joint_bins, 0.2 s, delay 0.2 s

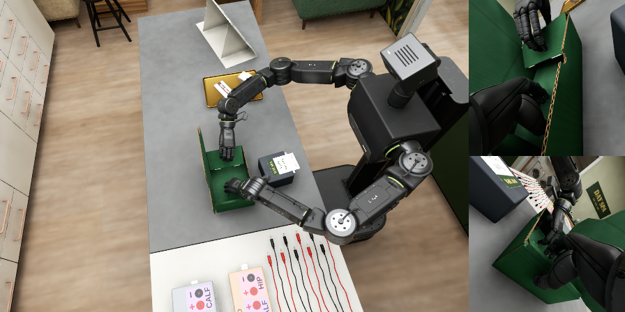R joints 74 35 -74 71 113 -56 -66, 620 -98 63, 21 20 -96, 7 97 22, 44, tips 13 13 105, 18 69 105, 4 70 105, -10 66 102, -23 67 92. L joints 83 29 -94 77 88 -44 -3, 614 52 15, 0 -1 -100, -63 77 -1, 46, tips 12 -10 104, 17 -70 105, 3 -68 105, -11 -70 102, -23 -72 92. Torso joints 612. Base. Camera 679 547 1156, -6 -50 -86, -98 20 -4

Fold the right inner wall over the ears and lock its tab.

128 130 125 133 121 134 130 92 128 131 128 128 126 128 128 126 128 128 126 128 128 127 128 128 128 128 128 128 128 128 144 128 128 128 128 128 128 128 128 128 128 128 128 128 128 128 128 128 128 128
